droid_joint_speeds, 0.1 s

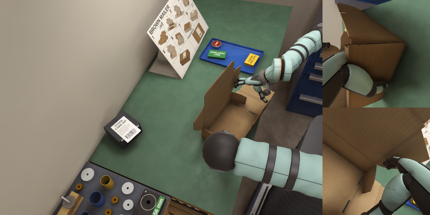R joints 45 46 -57 126 71 -119 130, 399 -131 112, -9 8 -99, 97 -23 -11, 81, tips 13 -31 89, 18 110 90, 3 110 91. L joints 94 35 -137 106 140 37 -103, 440 86 21, 59 4 -81, 3 100 8, 10, tips 17 -29 104, 18 -46 105, 3 -57 104. Torso joints 337. Base. Camera 247 565 996, 41 -43 -81, -83 -54 -13

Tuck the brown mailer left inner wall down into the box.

[-0.07, -0.06, -0.10, -0.03, -0.04, -0.10, 0.15, 0.00, 0.000, 0.000, 0.000, 0.000, 0.000, 0.000, 0.000, 0.000, 0.000, 0.00, 0.00, 0.00, 0.00, 0.00, 0.00, 0.00, 1.00, 0.000, 0.000, 0.000, 0.000, 0.000, 0.000, 0.000, 0.000, 0.000, 0.000, 0.000, 0.000, 0.00]
